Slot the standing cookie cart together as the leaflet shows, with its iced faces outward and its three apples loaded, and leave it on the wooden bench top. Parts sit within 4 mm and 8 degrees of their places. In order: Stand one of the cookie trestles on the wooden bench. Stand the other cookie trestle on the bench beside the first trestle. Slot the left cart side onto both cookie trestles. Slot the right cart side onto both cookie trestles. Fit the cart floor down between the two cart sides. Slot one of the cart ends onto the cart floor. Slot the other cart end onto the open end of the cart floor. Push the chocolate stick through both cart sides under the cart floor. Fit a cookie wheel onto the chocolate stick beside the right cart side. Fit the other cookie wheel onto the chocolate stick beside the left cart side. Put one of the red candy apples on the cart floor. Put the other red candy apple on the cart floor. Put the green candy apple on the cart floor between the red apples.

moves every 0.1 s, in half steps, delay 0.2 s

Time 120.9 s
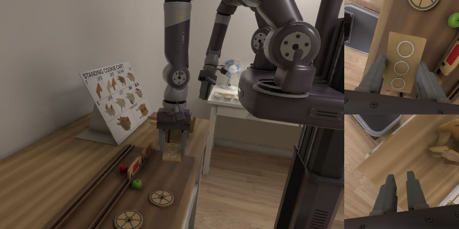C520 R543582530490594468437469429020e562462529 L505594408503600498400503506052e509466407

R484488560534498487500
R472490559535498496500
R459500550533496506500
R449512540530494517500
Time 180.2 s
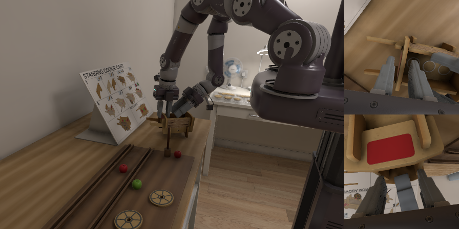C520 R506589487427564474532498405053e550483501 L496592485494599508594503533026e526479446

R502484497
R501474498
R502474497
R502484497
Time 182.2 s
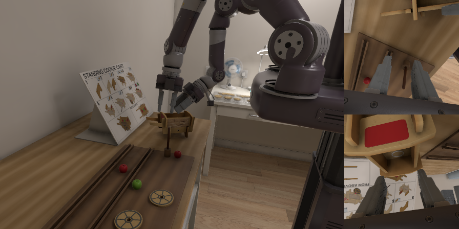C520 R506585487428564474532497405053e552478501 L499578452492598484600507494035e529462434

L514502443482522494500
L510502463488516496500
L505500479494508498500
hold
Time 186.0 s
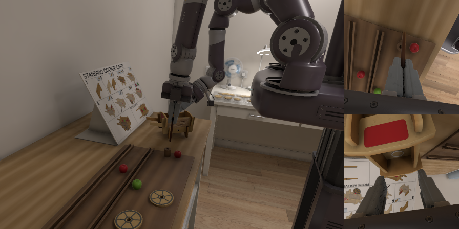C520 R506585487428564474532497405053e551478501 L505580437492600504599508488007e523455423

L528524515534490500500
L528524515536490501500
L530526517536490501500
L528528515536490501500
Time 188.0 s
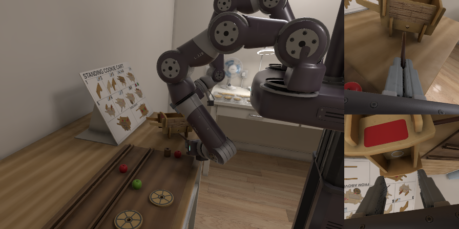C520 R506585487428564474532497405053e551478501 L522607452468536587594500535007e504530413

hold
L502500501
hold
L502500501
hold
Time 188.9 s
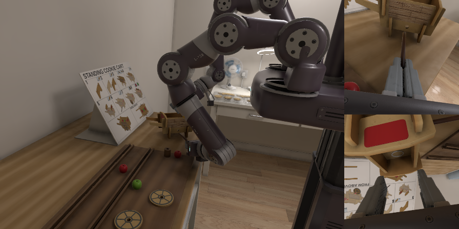C520 R506585487428564474532497405053e551478501 L522608452468536587594500534007e504530414

R501504498511500471500
R500504500513498468500
R500506500515498466500
R502504501513500465500
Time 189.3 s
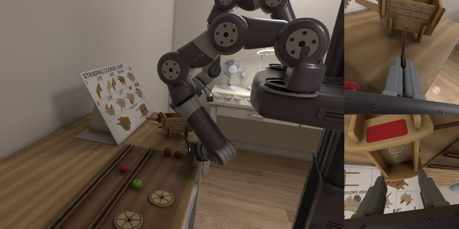C520 R506586487442579479532498405053e550472496 L522608452468536587594500534007e504530414

R503502500511500471500
R502502501510500480500
R502500501505500489500
hold
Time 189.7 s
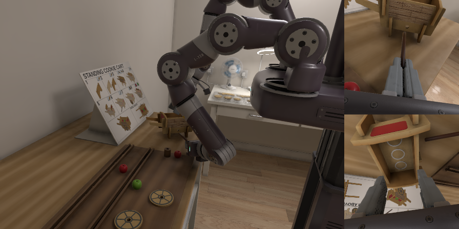C520 R506587487460591486532500405053e547468491 L522608452468536587594500534007e504530414

hold
hold
R503508500 L501496506502500501500
R503516500497500500500 L499496512502502501500
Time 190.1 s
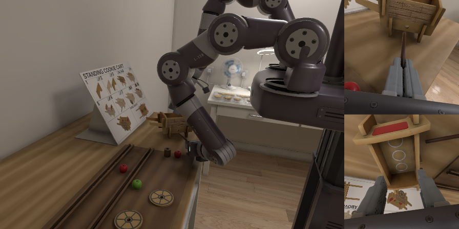C520 R506587487462591487532500405053e547467490 L522608452468536587594500534007e504530414

R503514500 L498496513503504500500
R502510501 L496496512
R503508500 L496496512502502501500
R503508500 L499496512502502501500
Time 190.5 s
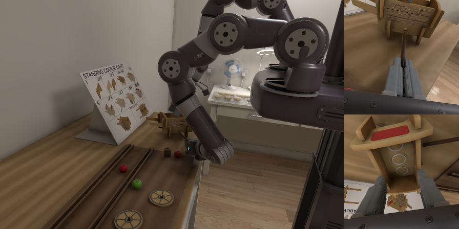C520 R506590487462591486532498405053e546470491 L521607455470535589595500532007e504529417

R503508500 L500496507
hold
hold
hold
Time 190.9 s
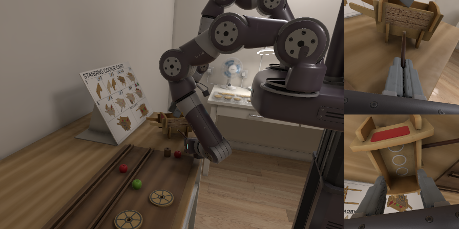C520 R506591487461591486532499405053e546471492 L521607456470534589595500532007e505528418

L499500502500502500500
L498500503
L498500503500502500500
L499500504
L500498507
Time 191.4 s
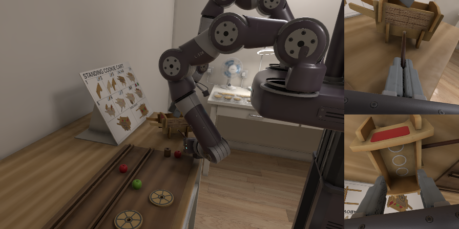C520 R506591487461591486532499405053e546471492 L520607457471534589595500531007e505528418

L499498509
L499498509
L499498509
L497498510
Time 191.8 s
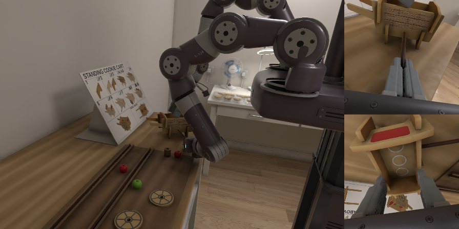C520 R506591487461591486532499405053e546471492 L520607458471534589595500531007e505527420

L497500510
hold
L499498504
hold
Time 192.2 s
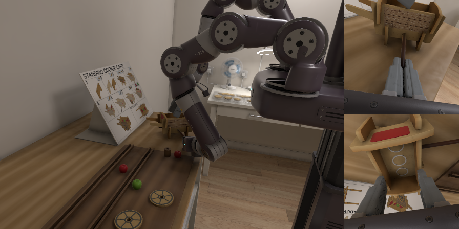C520 R506591487461591486532499405053e546471492 L519607459471534589595500531007e506527422

hold
L498500513
L494500523
L493500527
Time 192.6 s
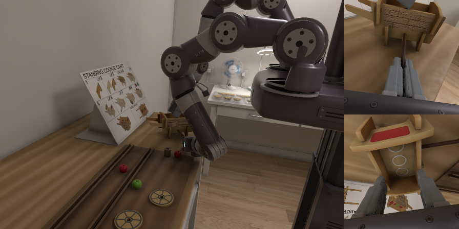C520 R506591487461591486532499405053e546471492 L519607460471535589595500531007e506526423

L493500527
L492500529
L492498529
L494498525
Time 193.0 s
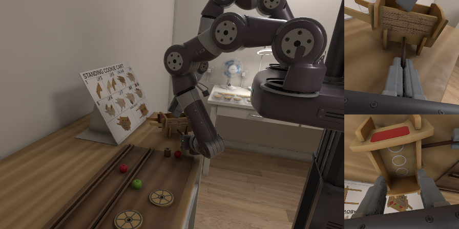C520 R506591487461591486532499405053e546471492 L518607465471534589595500531007e509525429

L495500521502500501500
L495500521504502501500
L494500518506502502500
L496500512
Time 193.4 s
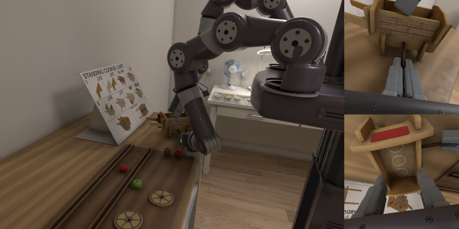C520 R506591488461591486532499405053e546471492 L516608469471534590595500531007e511524433

hold
L500498503
hold
hold
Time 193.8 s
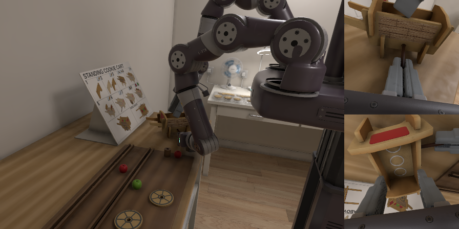C520 R506591488461591486532499405053e546471492 L516608471472532590595500530007e511525433

R504506498
R503506500
R502506501
hold
R502506501
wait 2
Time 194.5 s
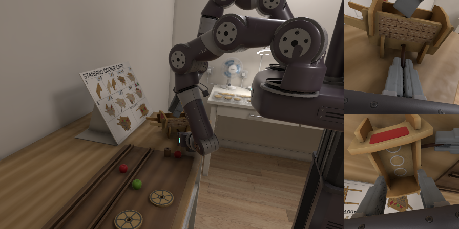C520 R506591488462591486532499405053e546471492 L516608471472532590595500530007e511525433

L501498506
L500498510502498501500
L499498512
L499498512503500500500
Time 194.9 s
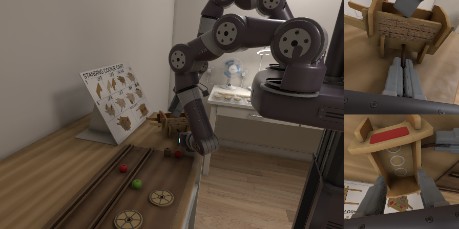C520 R506591488462591486532499405053e546471492 L516608471471532590595500530007e512525434

R503506500 L498498513
L498498513
L498498513
L499498512
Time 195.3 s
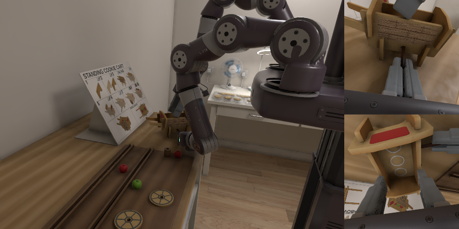C520 R506591488461591486532499405053e546471492 L515608473471531590595499531007e513525436

L499498509
hold
hold
hold
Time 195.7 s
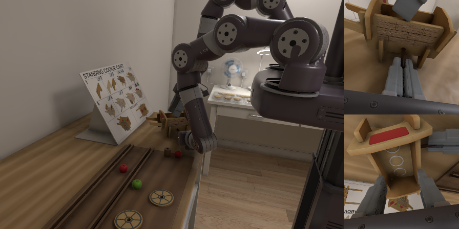C520 R506591488461591486532499405053e546471492 L515608475471531590595499531007e514525437

R503508500 L502498501
R503510500
R502510501 L501498498
R502510504 L502498497
R502510504
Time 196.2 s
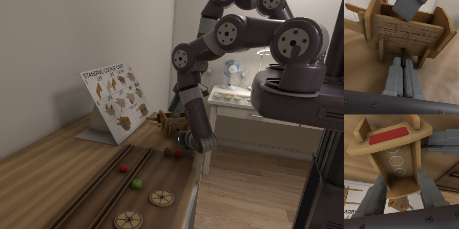C520 R506591488461591486532499405053e545471492 L515608475471531590595499531007e514525436

R502510501
hold
R503508500
hold
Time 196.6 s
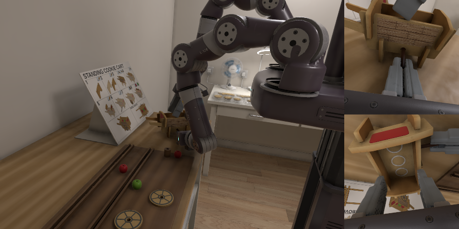C520 R506591489461591486532499405053e545471493 L515608475471531590595499531007e514525436

hold
L504498498502500501500
L502498497503498502500
L504500495
L504500495502498501500
hold
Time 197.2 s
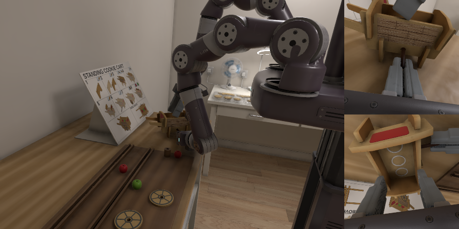C520 R506591489461591486532499405054e545471493 L515608475469530590595500532007e514526436

hold
L503498500
L502498501
L501498506
L500498507
L499498509
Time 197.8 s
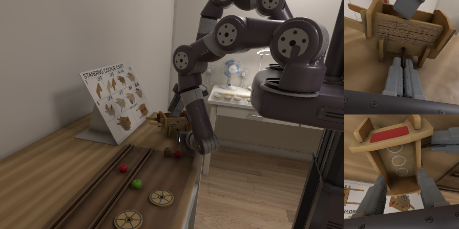C520 R506591489461591486532499405053e545471493 L515608475469530590594500533007e515526437

L497498510
hold
hold
hold
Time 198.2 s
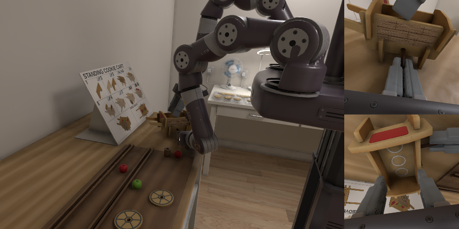C520 R506591489461591486532499405053e545471493 L514608476469530590594500533007e515526438

L499498509
R503508500 L497498515
L496498516
R502508501 L496498516
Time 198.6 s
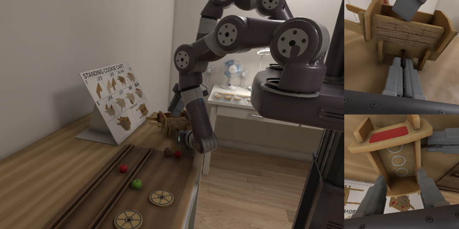C520 R506591489461591486532499405053e545471493 L514608477469530590594500533007e516525439

L494498518
L494498518
R503508500 L496498516
L497498515
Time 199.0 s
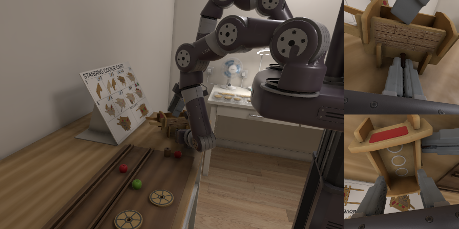C520 R505591490461591486532499405053e545471493 L513608480469530590594500533007e517525440

L497498510
L500498507
hold
hold
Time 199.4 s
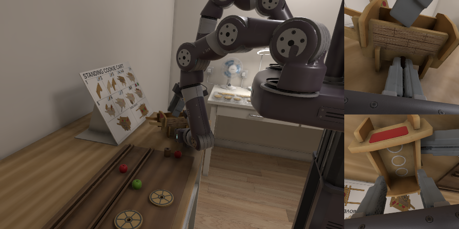C520 R505591490461591486532499405053e545471493 L512608481469530590594500533007e517524441

L499498504
L498498506
L499498509
hold
hold
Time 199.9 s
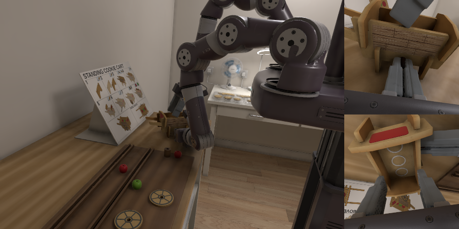C520 R505591490461591486532499405053e545471493 L512608482469530590594500533007e517524441

L499498504
hold
hold
R503508500
R502508501
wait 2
R503500500 L500498503500500500521
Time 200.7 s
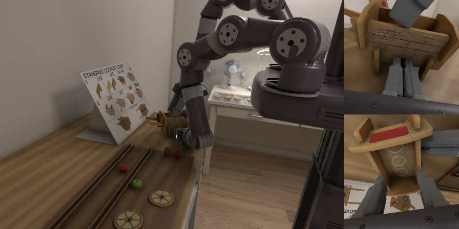C520 R505591490461591486532499405054e545471494 L512608482469530590594500533007e518524442

R503492500
R503482500
R503478500
R504486498
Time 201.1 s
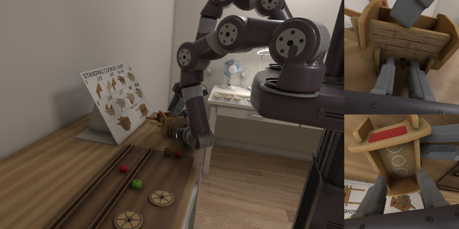C520 R505590490462591486532498405053e546470493 L512608483469530590594500533028e518524442

hold
hold
hold
hold
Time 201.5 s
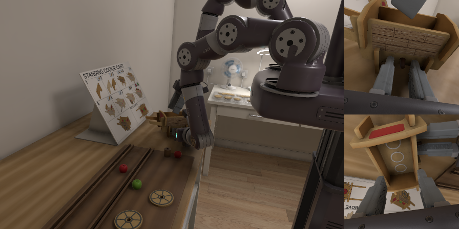C520 R506588490462591486532499405053e546468493 L512608483469530590594500533028e518524442

R501498498
hold
hold
R501478498 L506488475
R501460498 L511478451500498500503
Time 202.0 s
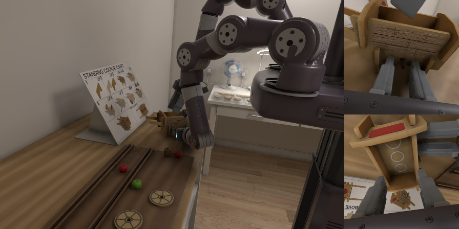C520 R505588490462591486532499405053e546468493 L512608483469530590594500533028e518524442

R502468497 L502468432496490495500
L488464420493480490511
L481464410491476489500
L476468404491474489521
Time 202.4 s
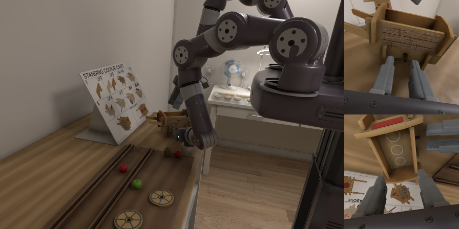C520 R505582490462591486532499405053e548463493 L512603472465533588593498538028e512519435

L475474398491474489500
L474478395491476489510
L475482394490476490500
L475488394490476490509
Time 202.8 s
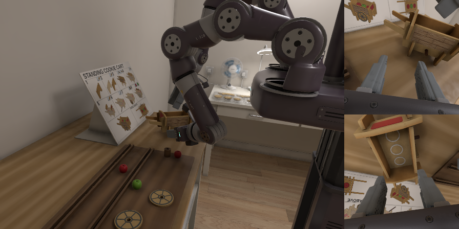C520 R505582490462591486532498405053e548463493 L507597451453543577583494555059e502512416

L475492394491478489500e470476360
L477494392491478489509
L477496392490478490500
L475498394490478490505
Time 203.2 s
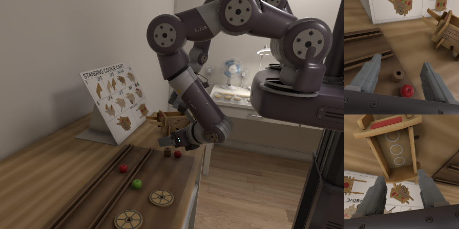C520 R505582490462591486532499405053e548463493 L500594426444553564571491570077e496506387

L478502393490478490500
L478504393490478490500
L477506392491476489500
L477510392489476487500
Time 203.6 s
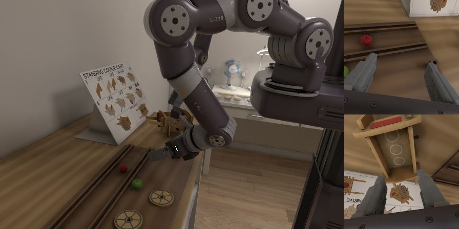C520 R505582490462591486532499405053e548463493 L495595403438561550558492581082e501499361

R502498501 L477512392488476489500
L478514393488474489500
L481518393488472486500
L480522397488472486500
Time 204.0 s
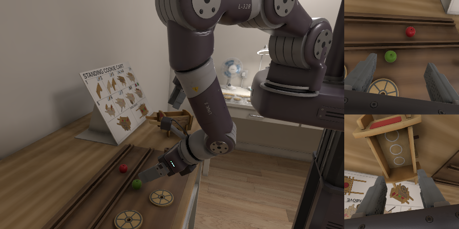C520 R505582490462591486532499405053e548463493 L489598380436569534542494590082e508492347

L483520414488476489500
L488516437490480490500
L495508467
hold
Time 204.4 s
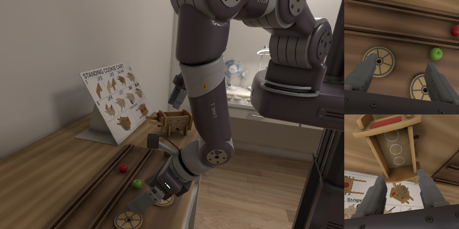C520 R505582490462591486532499405053e548463493 L486602362438576518526498597082e512490342

hold
hold
hold
hold
R503498502 L503498502
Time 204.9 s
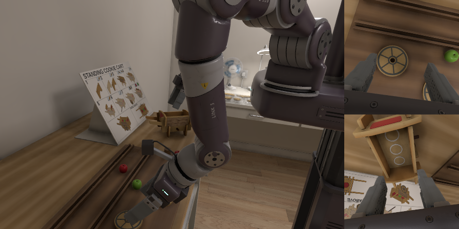C520 R505582490462591486532499405053e548463493 L485603360438577516524499597082e512490342

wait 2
R503500502 L502496501
hold
L501498498
L495500487
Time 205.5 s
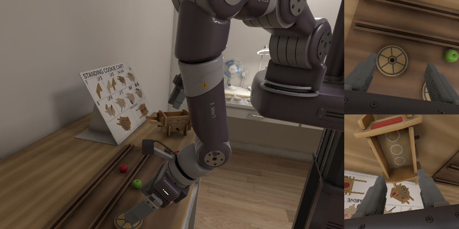C520 R505582490462591486532499405053e548463493 L485602360438577516524499597082e512490342

L486504478502500501497
L478512486
L471518499499500502497
L478520506
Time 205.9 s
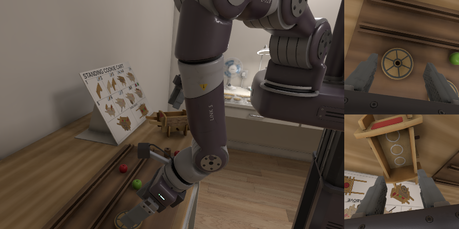C520 R505582490462591486532499405053e548463493 L482604357438576517524498597079e512491341

L491518506500500500497
L499514502500500500500
L503512500
L503506500
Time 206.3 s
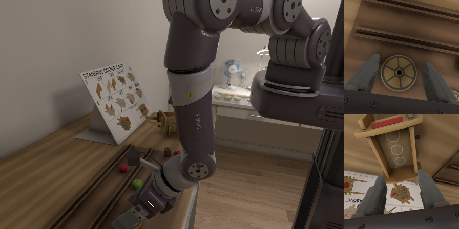C520 R505582490462591486532499405053e548463493 L479609358438576517525499597073e509495343

hold
hold
L502498501500500500496
L502498501
L502498501500500500496
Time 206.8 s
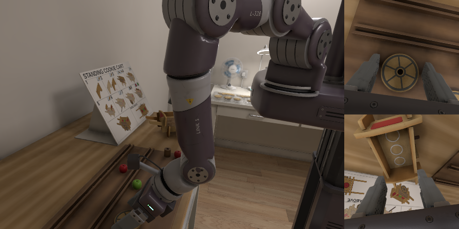C520 R505582490462591486532499405053e548463493 L479610358438576517525499597070e509496343

hold
L502498501500500500496
hold
L503498502499500502496
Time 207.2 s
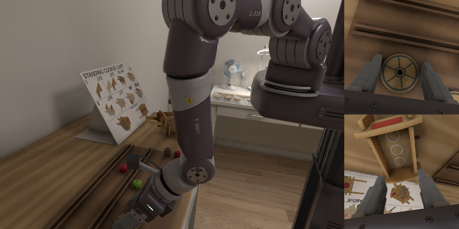C520 R505582490462591486532499405053e548463493 L478610358438576517525498597064e509496343

hold
L504498501500500500496
hold
hold
